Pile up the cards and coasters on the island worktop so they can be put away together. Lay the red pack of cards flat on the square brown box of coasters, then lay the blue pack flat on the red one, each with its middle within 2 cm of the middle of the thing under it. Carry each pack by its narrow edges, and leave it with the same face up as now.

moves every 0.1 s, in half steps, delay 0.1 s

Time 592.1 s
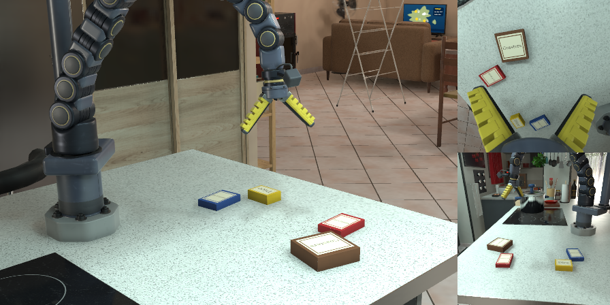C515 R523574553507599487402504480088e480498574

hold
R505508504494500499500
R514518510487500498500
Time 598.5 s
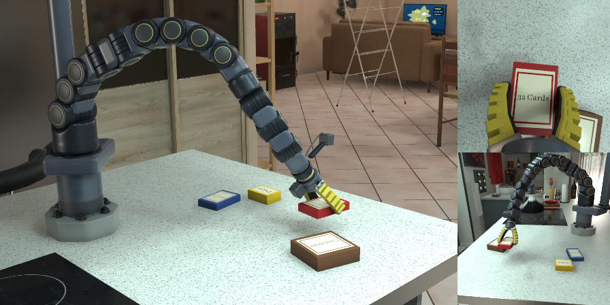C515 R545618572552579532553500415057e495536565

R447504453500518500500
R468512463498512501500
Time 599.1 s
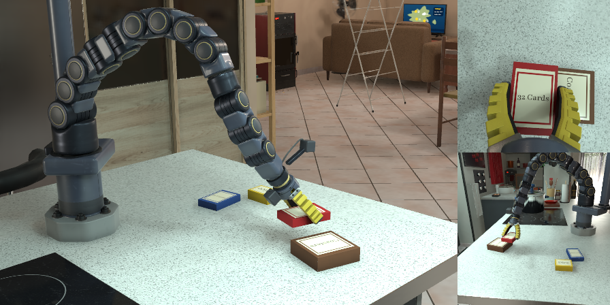C515 R537620564555579527544500410057e491535559

R511500484
R525504464500502500500
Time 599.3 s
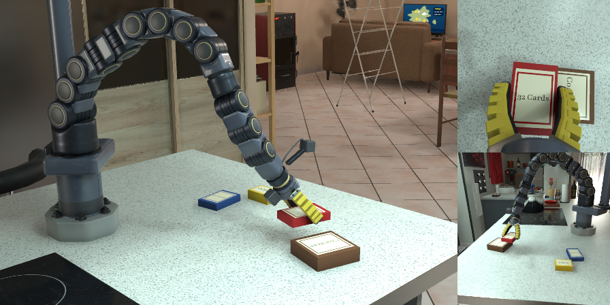C515 R537620564554579527544500410057e491535559

R535512443
R538520436
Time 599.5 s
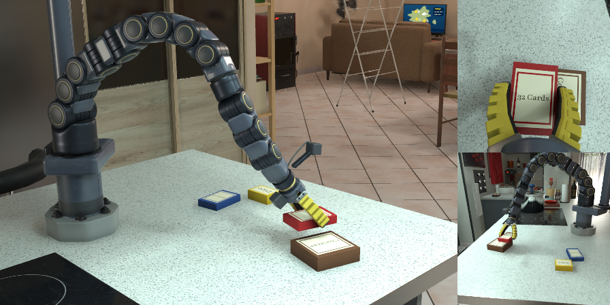C515 R541621557555579527544500410057e492539554

R529526449
R519526470
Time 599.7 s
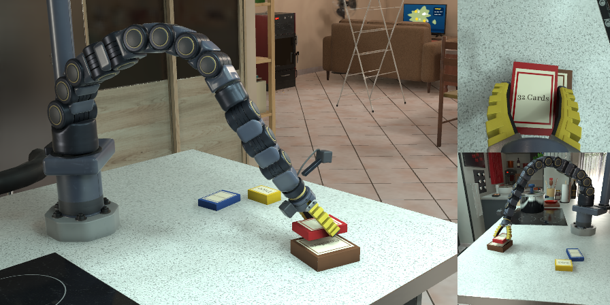C515 R545624551554580527544500410057e493543550

R510522486
R504514495
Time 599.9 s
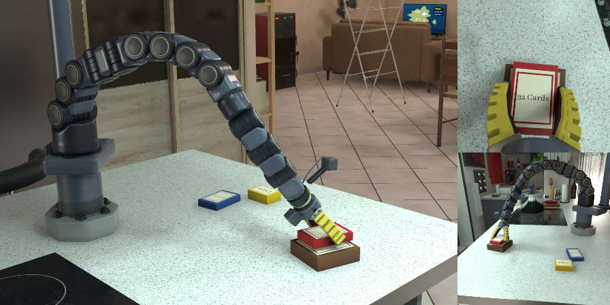C515 R546627550555579527544500410057e493547548

R499506498
hold
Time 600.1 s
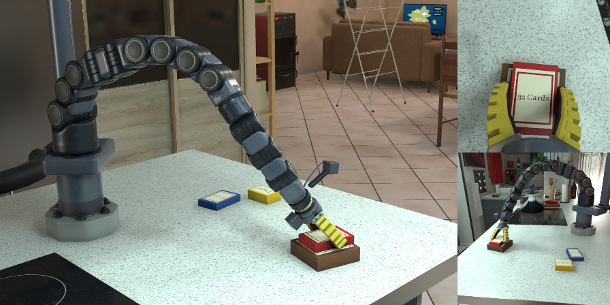C515 R546627549555579526544500410057e493547548

hold
hold
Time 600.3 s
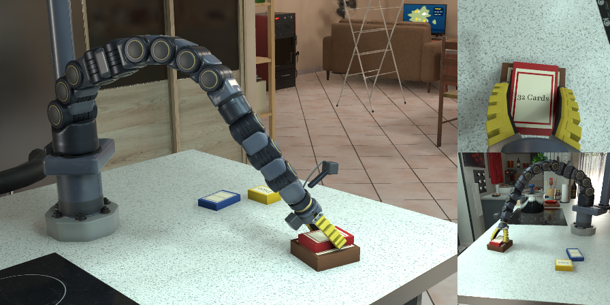C515 R546627549555579526544500410057e493547548

R500500500500500500513
hold
hold
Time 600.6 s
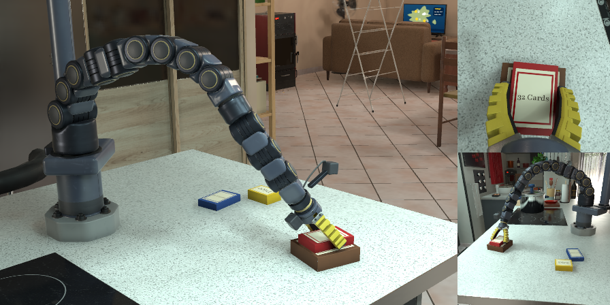C515 R546627549555579526544500410067e493547548

hold
R500490500500500500515
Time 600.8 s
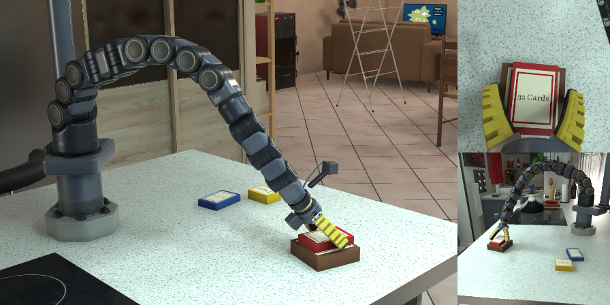C515 R546628549555579526544500410073e493547548

R498468501
R502450515499498503500
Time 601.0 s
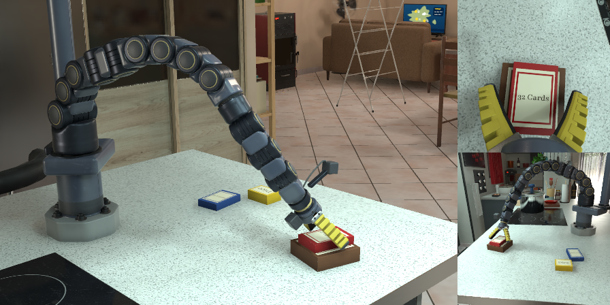C515 R546626549555579526544500410088e493544548

R510440536499494506500
R510446562497490507500
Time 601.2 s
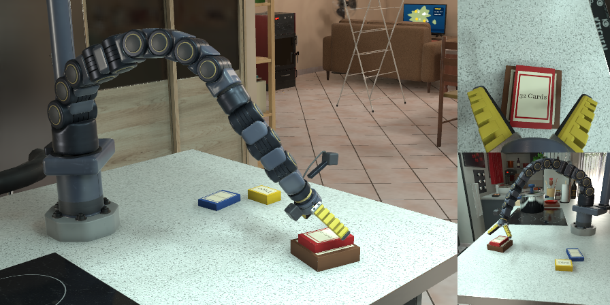C515 R546620552553580527545500411088e493539552

R505460584495490508500
R494478596495490508500
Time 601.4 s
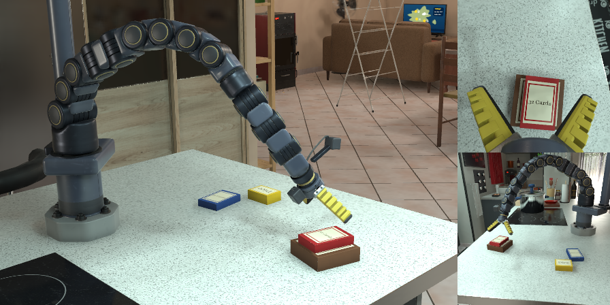C515 R547614559550582527548500412088e494534561

R480488597495490508500
R466496594495490508500
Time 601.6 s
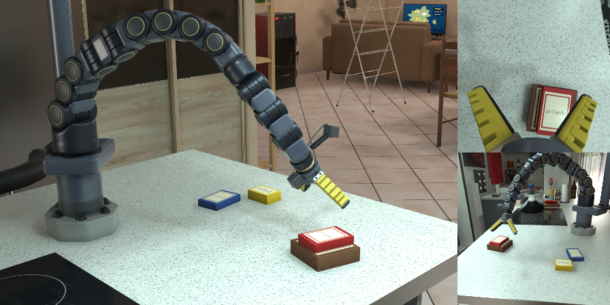C515 R546612570547584528551499414088e495530570

R458500592495488508500
R450502590495488508500e491478576
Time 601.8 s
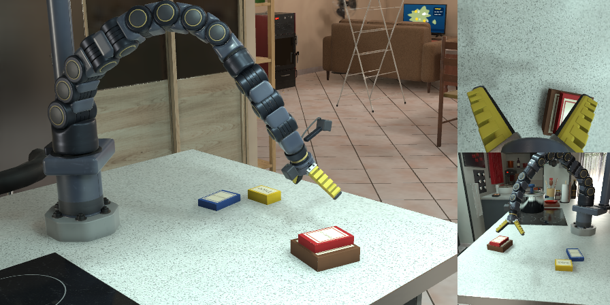C515 R542612580543586528555500416088e494528580

R447506585495490508500
R440508582495490508500
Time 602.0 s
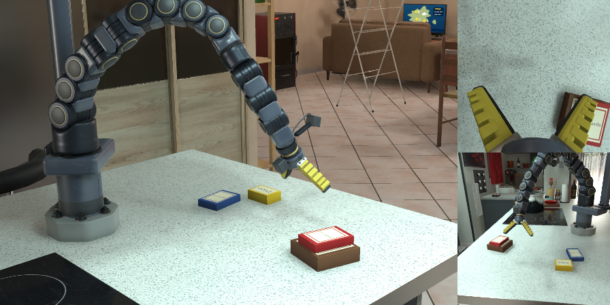C515 R537612590540587528558500419088e493526588

R436508575495490508500
R430510574495488508500
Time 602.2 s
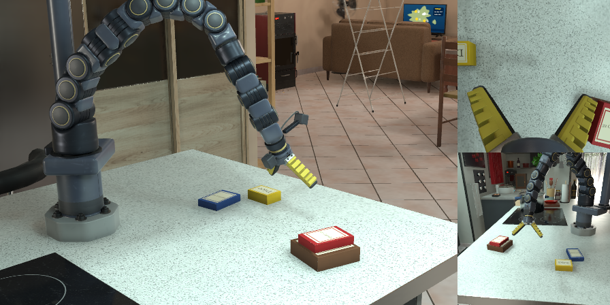C515 R530613599537589528561500421088e491524596

R426512570495488508500
R423512566494488506500
